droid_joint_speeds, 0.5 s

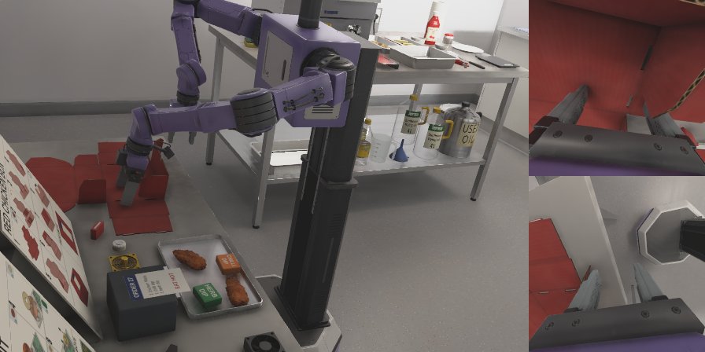R joints 106 41 53 130 -83 -73 21, 360 -126 897, 9 0 -100, -100 1 -9, 56. L joints 84 32 72 89 -89 -72 84, 567 123 858, 26 0 -97, 2 100 0, 94. Torso joints 801. Base. Camera 755 1462 1603, -36 -82 -44, -93 34 13

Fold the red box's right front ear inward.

[0.00, 0.00, 0.00, 0.00, 0.01, 0.00, -0.01, 0.40, 0.00, 0.00, 0.00, 0.00, 0.00, 0.00, 0.00, 0.00, 0.000, 0.000, 0.000, 0.000]
